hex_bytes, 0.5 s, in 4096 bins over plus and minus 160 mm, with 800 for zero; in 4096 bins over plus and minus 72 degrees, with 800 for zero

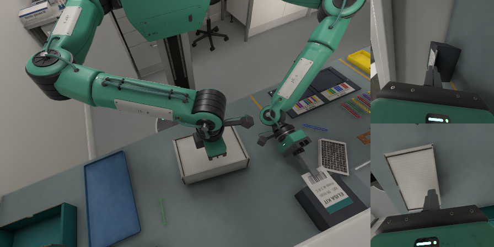R 5 538 260, 1 100 0, 24 -1 -97, 0. L 300 608 209, 36 17 -92, -6 99 16, 0. Base. Camera 689, -12 81 57, 99 14 0

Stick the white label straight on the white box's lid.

7FF804803800800800FF78006CA773800800800FFD800800800
